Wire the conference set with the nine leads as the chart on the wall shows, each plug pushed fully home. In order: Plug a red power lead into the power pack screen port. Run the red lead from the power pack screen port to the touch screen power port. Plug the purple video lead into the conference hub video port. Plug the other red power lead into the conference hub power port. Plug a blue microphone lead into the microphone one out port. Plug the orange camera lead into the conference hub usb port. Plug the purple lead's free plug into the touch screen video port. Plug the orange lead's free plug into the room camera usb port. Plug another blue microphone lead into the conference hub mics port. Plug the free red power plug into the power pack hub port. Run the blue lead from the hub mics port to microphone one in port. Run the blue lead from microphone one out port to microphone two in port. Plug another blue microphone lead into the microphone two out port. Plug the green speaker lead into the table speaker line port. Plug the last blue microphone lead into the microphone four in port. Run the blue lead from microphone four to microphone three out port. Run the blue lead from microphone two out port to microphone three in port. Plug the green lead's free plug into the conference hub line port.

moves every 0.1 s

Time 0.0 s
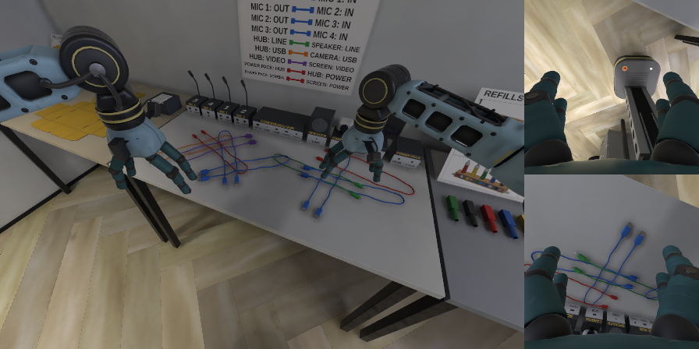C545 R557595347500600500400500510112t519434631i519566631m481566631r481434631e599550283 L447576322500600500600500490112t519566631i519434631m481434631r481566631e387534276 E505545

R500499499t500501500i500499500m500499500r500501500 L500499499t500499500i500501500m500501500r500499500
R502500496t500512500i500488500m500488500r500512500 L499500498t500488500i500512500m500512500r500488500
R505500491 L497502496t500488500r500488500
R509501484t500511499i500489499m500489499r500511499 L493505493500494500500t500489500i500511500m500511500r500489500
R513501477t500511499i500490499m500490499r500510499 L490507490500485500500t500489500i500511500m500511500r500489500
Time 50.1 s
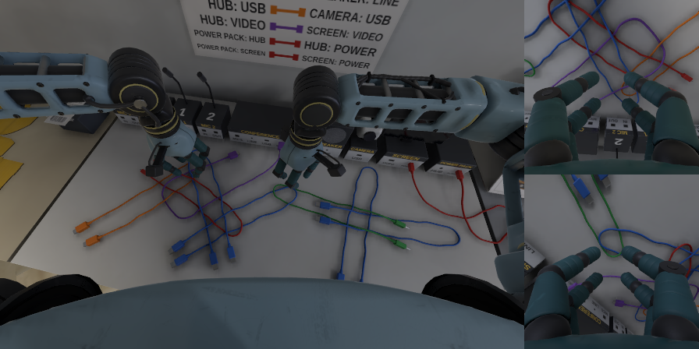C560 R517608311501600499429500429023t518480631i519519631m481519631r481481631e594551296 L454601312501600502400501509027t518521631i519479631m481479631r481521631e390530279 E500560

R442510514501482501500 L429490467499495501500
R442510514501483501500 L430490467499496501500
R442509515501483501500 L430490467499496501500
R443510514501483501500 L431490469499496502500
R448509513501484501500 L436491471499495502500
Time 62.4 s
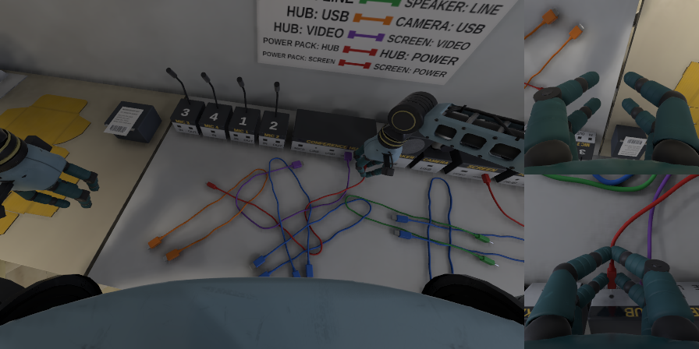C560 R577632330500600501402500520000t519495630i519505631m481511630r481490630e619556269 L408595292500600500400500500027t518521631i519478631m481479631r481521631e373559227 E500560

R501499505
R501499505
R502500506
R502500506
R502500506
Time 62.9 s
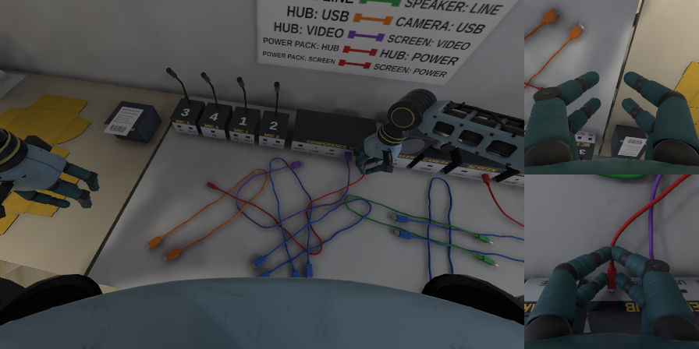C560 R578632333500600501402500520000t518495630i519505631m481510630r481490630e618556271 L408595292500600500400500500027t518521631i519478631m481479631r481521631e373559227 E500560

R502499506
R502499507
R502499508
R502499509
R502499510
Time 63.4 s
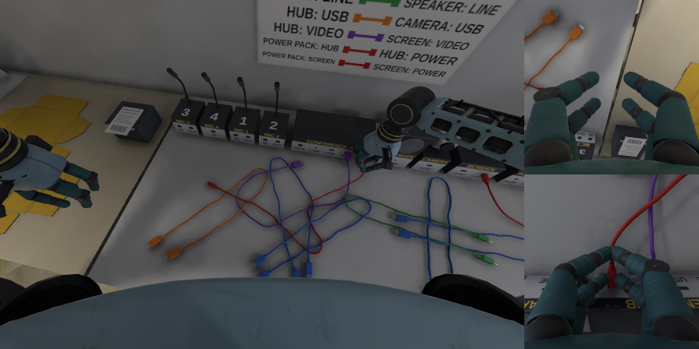C560 R578632335500600500402500520000t519495630i519505631m481510630r481490630e617557273 L408595293500600501400500500027t518521631i519478631m481479631r481521631e374559228 E500560

hold
hold
hold
hold
Rt500530478i500457459m500457463r500543463 L502501504500505500500
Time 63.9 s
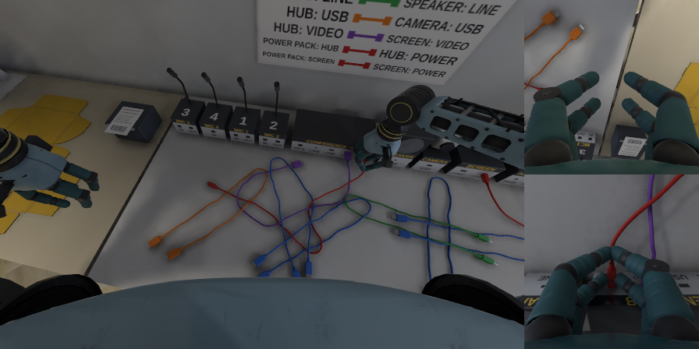C560 R578632336500600500402500520000t519495630i519504631m481510630r481490630e617557274 L408595293500600501400500501027t518521631i519478631m481479631r481521631e374559228 E500560

R501500504t500521486i500467473m500465476r500535476 L506502507499512500500
Rt500502497i500491492m500488493r500512493 L512504508499523500500
Rt500487501i500512499m500507500r500494500 L519506508499533500500
Rt500485502i500516501m500510501r500491501 L524507508500542500500
R501499503t500486502i500517502m500510502r500491501 L528508508500548500500
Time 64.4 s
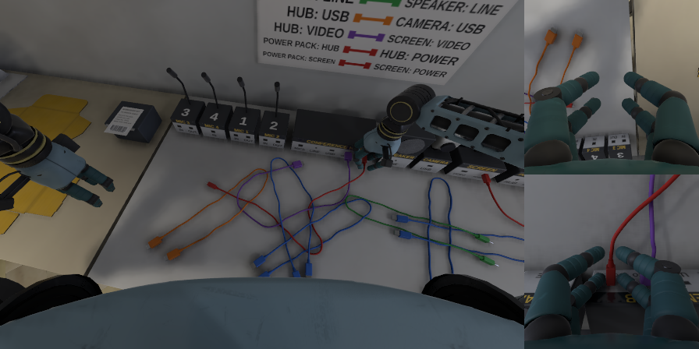C560 R578632336500600501402500520016t519482631i519515631m481517631r481483631e617557273 L414597296499600499409500542027t518521631i519478631m481479631r481521631e372555232 E500560

R500491498t500495501i500510501m500506501r500494501 L529507507500550499500
R500480493t500498500m500505500r500495500 L529507505500550499500
R498467487i500501500m500503500 L529507505501549499500
R497458479m500501500r500499500 L529507506501548499500
R498452468499498500500 L530507506501548499500
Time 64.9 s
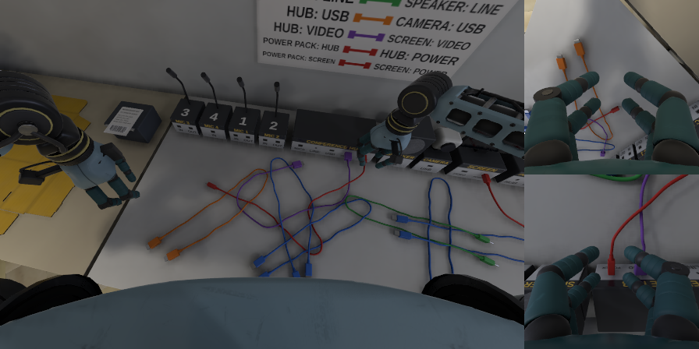C560 R577621332500600502402500520027t519479631i519522631m481522631r481478631e619554269 L427601299499600499462500592027t518521631i519478631m481479631r481521631e372549244 E500560

R502452458499495500500r500501500 L530507505500547499500e507482532
R509456450499493500500 L530507503500547499500e507480531
R517461445499491500500 L530507502501546499500e509483531
R523467443499491500500 L530507500501546499500e512484531
R526470443499490500500 L530507499501545499500e512487530
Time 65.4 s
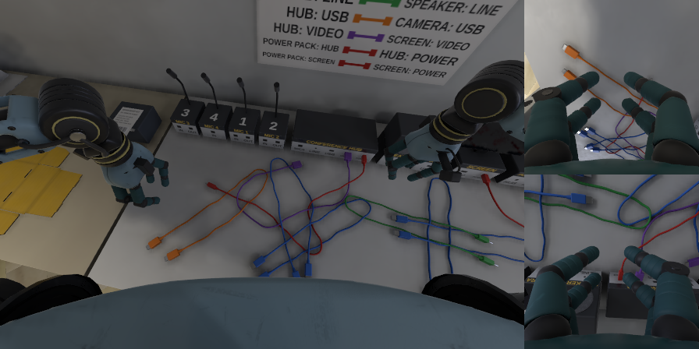C560 R583603310500600503400500509027t519479631i519522631m481522631r481478631e626549249 L440604300500600499530501595027t518521631i519478631m481479631r481521631e375541258 E500560

R525474446498491500500 L530506498501545500500
R523477452498492500500 L530506497500545500500
R519483462 L530507496500546499500
R514488472 L530507496500546499500
R508493483 L530507494500546499500
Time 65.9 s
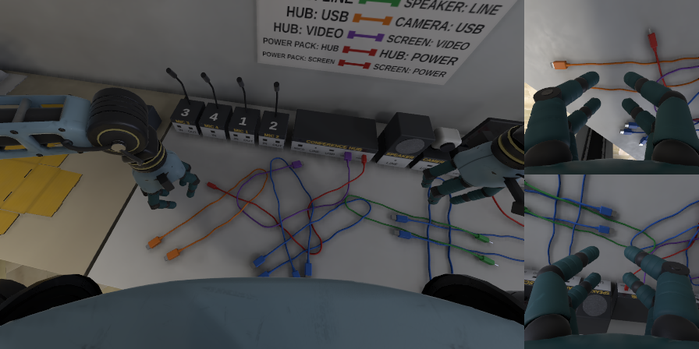C560 R592595294500600502400500500027t519479631i519522631m481522631r481478631e626548226 L453607299499600499584501554027t518521631i519478631m481479631r481521631e382536272 E500560

L529507493501546499500e520492527
L529508491500547499500e520493526
L528508490500548499500e522494525
L528508489500549499500e524498525
L528507489500549499500e524498524
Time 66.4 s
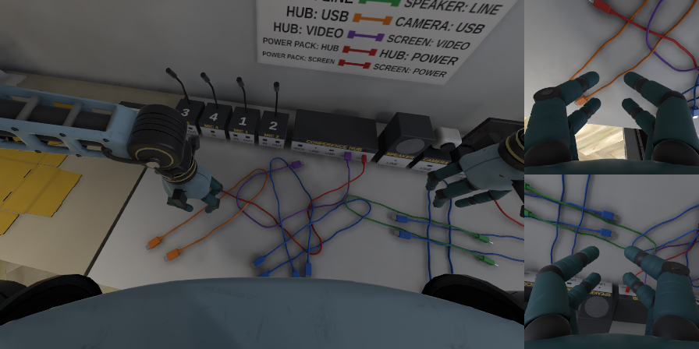C560 R592595292500600501400500500027t519479631i519522631m481522631r481478631e626548223 L465611295499600500599501486027t518521631i519478631m481479631r481521631e392534284 E500560

L527507489500550499500e526499523
L527507489500548499500
L525508490500536499500
L522507491500521499500
L516505491500509499500
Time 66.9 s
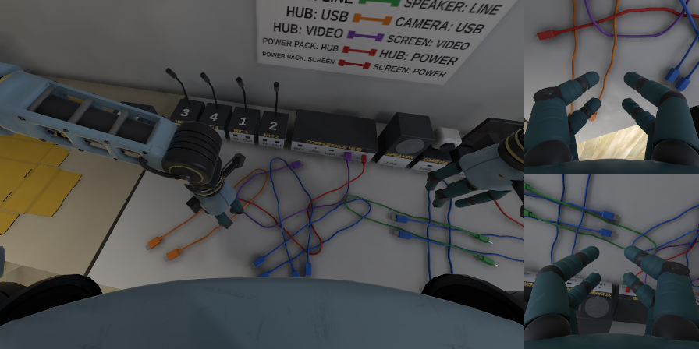C560 R592595292500600501400500500027t519479631i519522631m481522631r481478631e625548223 L476614291499600500577501436027t518521631i519478631m481479631r481521631e404534294 E500560

L510503491
L504501493
hold
L499500498
hold
hold
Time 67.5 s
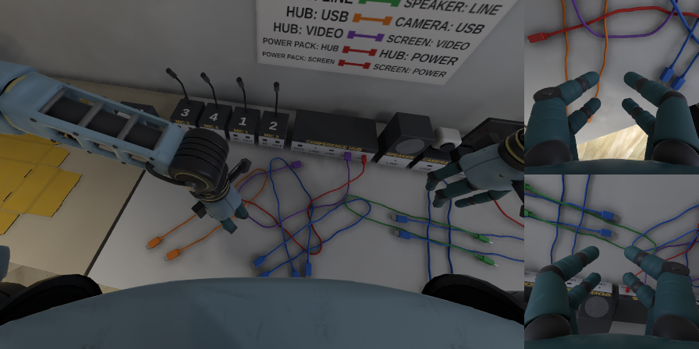C560 R592595292500600501400500500027t519479631i519522631m481522631r481478631e625548223 L478615289500600500576500435027t518521631i519478631m481479631r481521631e406534296 E500560

hold
hold
R499499498 L498500499
hold
L498500499
R498499499
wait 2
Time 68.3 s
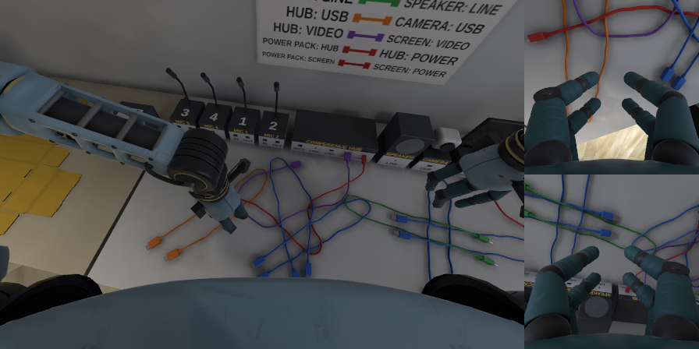C560 R592595292500600501400500500027t519479631i519522631m481522631r481478631e625548223 L478615289500600500576500435027t518521631i519478631m481479631r481521631e406534295 E500560

B499500499
B491496489
B478490472
B464485455
B457482446
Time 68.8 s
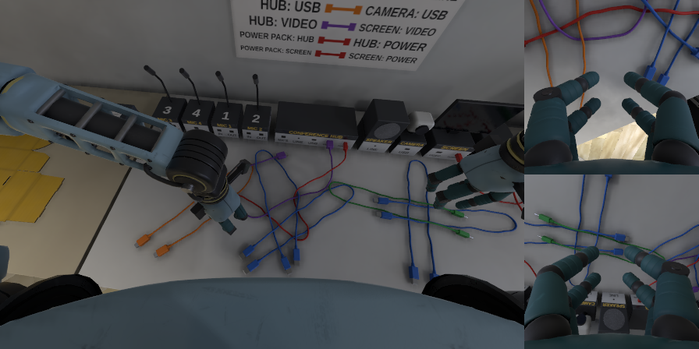C560 R592595291500600501400500500027t519479631i519522631m481522631r481478631e625548226 L478615288500600500576500435027t518521631i519478631m481479631r481521631e404534294 E500560

R503499495 B457482446
B465485456
B479491474
hold
hold
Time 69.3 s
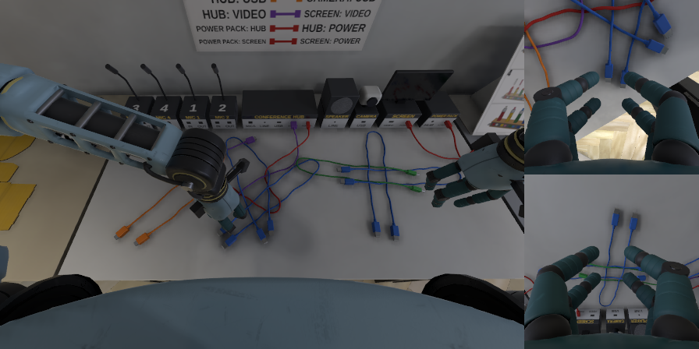C560 R591595293500600501400500500027t519479631i519522631m481522631r481478631e625548225 L477615290500600500576500435027t518521631i519478631m481479631r481521631e405535296 E500560

hold
hold
hold
hold
hold
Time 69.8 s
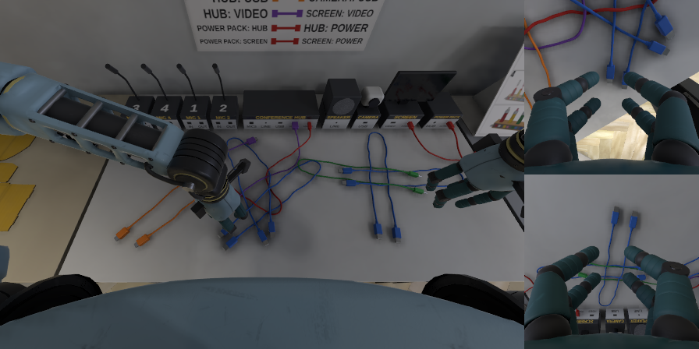C560 R592595292500600501400500500027t519479631i519522631m481522631r481478631e625548224 L478615289500600500576500435027t518521631i519478631m481479631r481521631e406534296 E500560

hold
hold
hold
hold
L491504491500502500500t500498499i500503499m500504499r500496499
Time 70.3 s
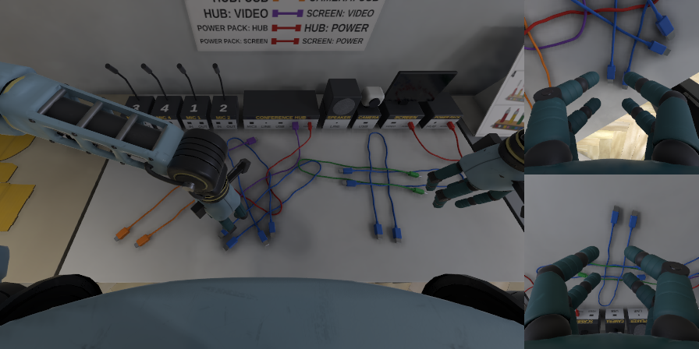C560 R592595292500600501400500500027t519479631i519522631m481522631r481478631e625548223 L478615289500600500576500435027t518521631i519478631m481479631r481521631e406535295 E500560

L483511483500503500500t500494498i500509497m500511497r500490497
L481516481500503500500t500498500i500503500m500505499r500496499
L487512487t500495499i500509498m500509497r500491497
Lt500502502i500497502m500495502r500505502
Lt500503501m500494502
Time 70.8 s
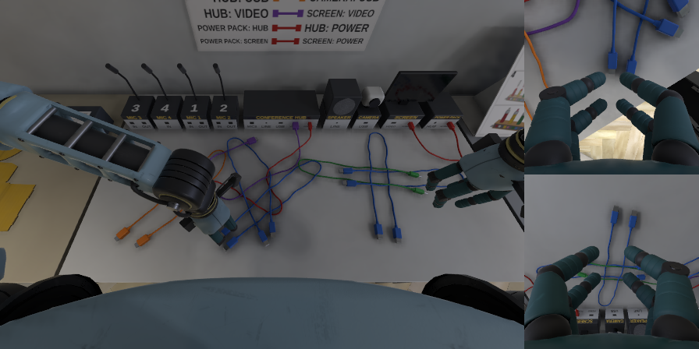C560 R592595292500600501400500500027t519479631i519522631m481522631r481478631e626548223 L473619284500600500574500433017t518518631i519484630m481485630r481515630e402537293 E500560

hold
hold
Lr500501500
L499501499t500495500i500505500m500505500r500495500
L499509499
L499518499t500495500i500505500m500506500r500495500
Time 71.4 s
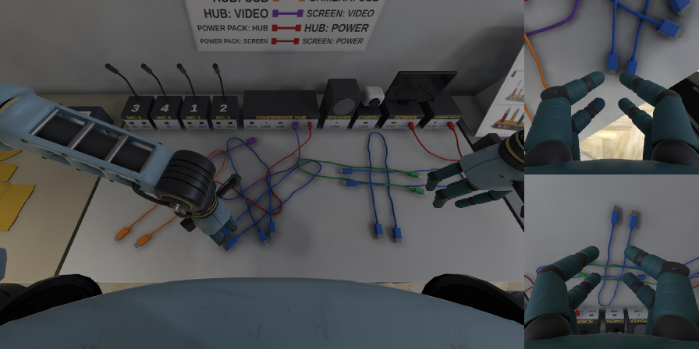C560 R592595292500600501400500500027t519479631i519522631m481522631r481478631e626548223 L473621284500600500574500433014t518516631i519485631m481485631r481516631e402537294 E500560

L499528499t500495500i500505500m500506500r500495500
L499532499t500495500i500505500m500506500r500495500
L499533498t500495500i500505500m500506500r500495500
L499531499t500495500i500505500m500506500r500495500
L499525499500501500500t500495500i500505500m500505500r500495500
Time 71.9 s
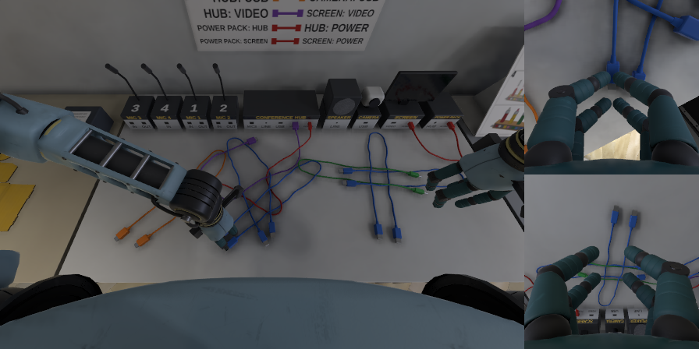C560 R592595292500600501400500500027t519479631i519522631m481522631r481478631e626548223 L473635284499600500574500433000t518508631i519492631m481493631r481509631e405545296 E500560

L499518499t500506500i500494500m500493500r500506500
L499510499t500516501i500486500m500485500r500513500
Lt500520501i500485499
Lt500522503i500483502
Lt500518503i500493501
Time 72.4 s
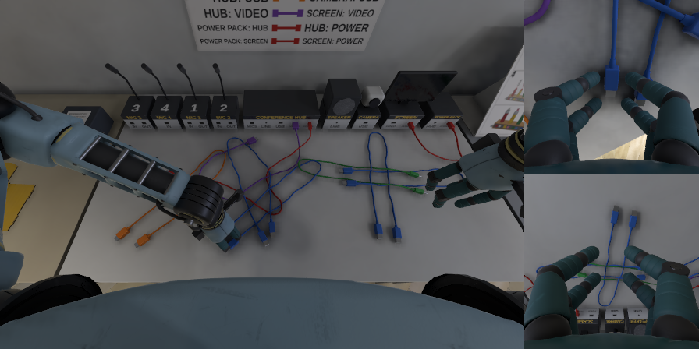C560 R592595292500600501400500500027t519479631i519522631m481522631r481478631e626548223 L473638284500600500574500432031t518525631i519478631m481479632r481520631e406548297 E500560

Lt500503501i500499501
Lt500496501i500501500
Lt500494500
Li500501500
hold
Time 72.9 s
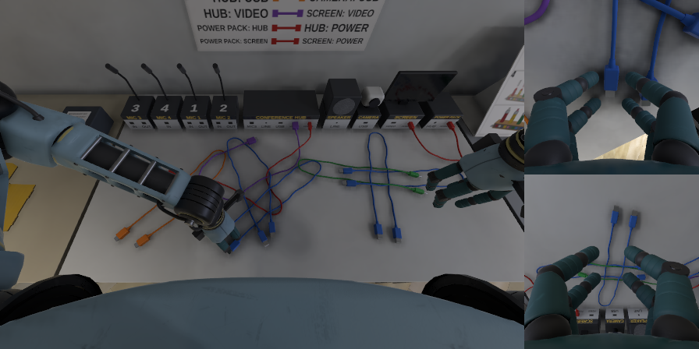C560 R592595292500600501400500500027t519479631i519522631m481522631r481478631e626548223 L473638284499600500574500432028t518523631i519478631m481479632r481521631e406548297 E500560

Lt500499500
L499499499
L499498499
L499493499e499492500
L499486499
L500479499
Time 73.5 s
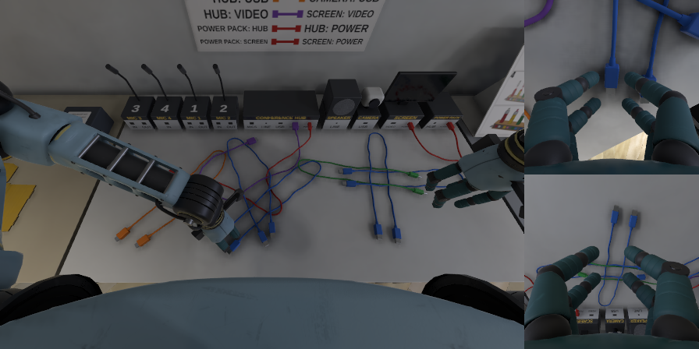C560 R592596292500600501400500500027t519479631i519522631m481522631r481478631e625548223 L473637284500600500574500432027t518522631i519478631m481479632r481521631e406547297 E500560

L500475499
L499476499
L499481499
L499488499
hold
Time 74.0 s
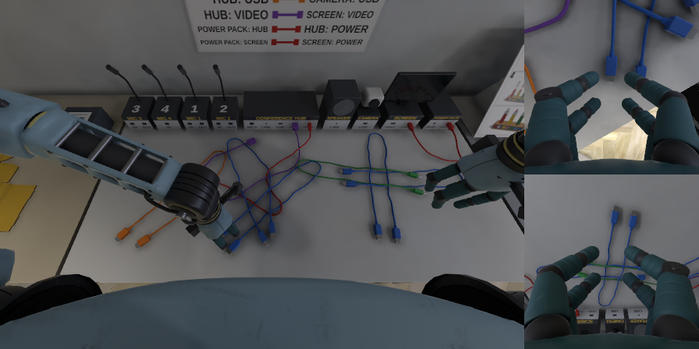C560 R592596292500600501400500500027t519479631i519522631m481522631r481478631e626548223 L473628284500600500573500432027t518522631i519478631m481479632r481521631e404542296 E500560

hold
hold
L506500506500501499500
L512500513
L516500518501502499500
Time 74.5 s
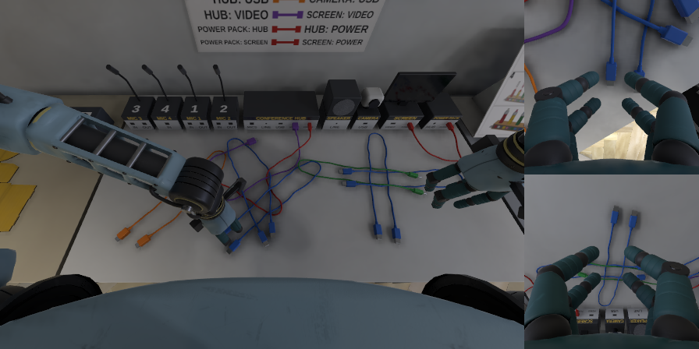C560 R592596292500600501400500500027t519479631i519522631m481522631r481478631e626548223 L475627287500600499573500432027t518522631i519478631m481479632r481521631e405542296 E500560

L516500518501502499500
L512499512
L506499505
hold
hold
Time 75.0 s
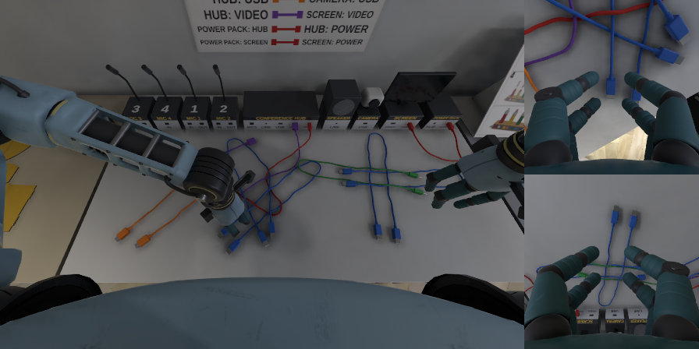C560 R592596292500600501400500500027t519479631i519522631m481522631r481478631e625548223 L479627291501600500572500430027t518522631i519478631m481479632r481521631e409542298 E500560

L490503490500501500500t500499499i500502499m500502499r500498499
L480506482t500496499i500507498m500507498r500493498
L471512473500502501500t501500500i500501500m500501500r500499500
L468519470500502501500t500497500i500505499m500506499r500495499
L473526473499502501500t500500501i500498501m500498501r500502501
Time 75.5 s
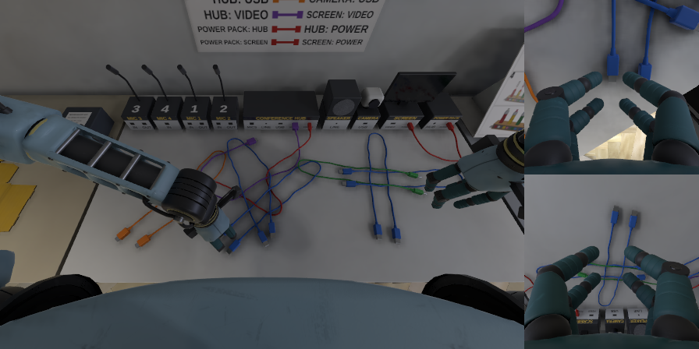C560 R592596292500600501400500500027t519479631i519522631m481522631r481478631e626548223 L470632282500600500570500429020t519519631i519483630m481483631r481517630e403544295 E500560

L479528479499502500500
L487523487e491518494
L494514493m500498500e493516495
L502507500501500500500e500512500
L508502507
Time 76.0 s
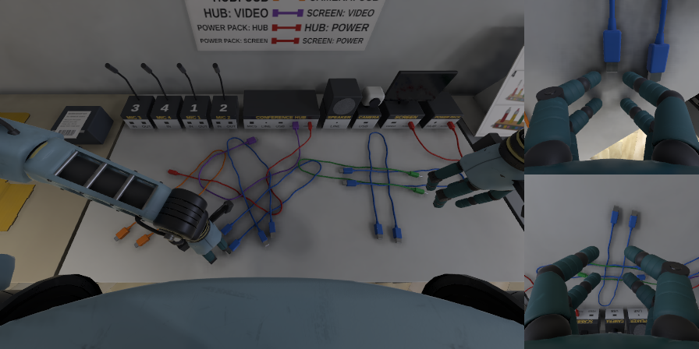C560 R592595292500600501400500500027t519479631i519522631m481522631r481478631e626548224 L467639278500600500569500428023t518520631i519480631m481480631r481519631e399550292 E500560

L513501513
L517501517r500501500
L520501519t500501500
L521501520
L520501519
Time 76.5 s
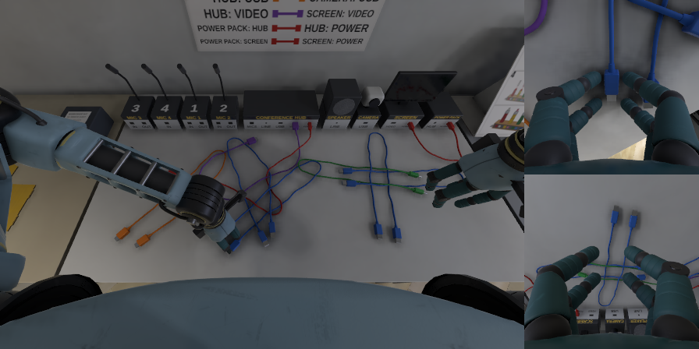C560 R592595292500600501400500500027t519479631i519522631m481522631r481478631e626548224 L474639286500600500569500428023t518520631i519481631m481480631r481520631e405551297 E500560

L518501517t500501500r500501500
L514501513i500499500
L509501510t500495500i500505500m500505500r500495500
hold
Lt500495500m500505500r500495500
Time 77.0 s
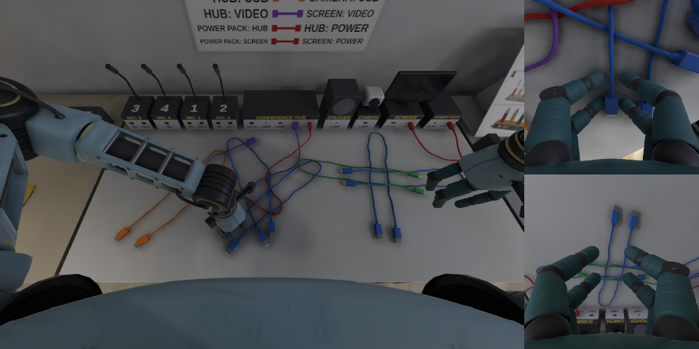C560 R592595292500600501400500500027t519479631i519522631m481522631r481478631e625548224 L479639291500600500569500428015t518516631i519484631m481484631r481516631e410551299 E500560

Lt500495500i500505500m500505500r500495500
L500501500t500495500i500505500m500505500r500495500
Lt500495500i500505500m500499500r500500499
Lt500495500i500505500m500499500r500500499
Lt500495500i500505500
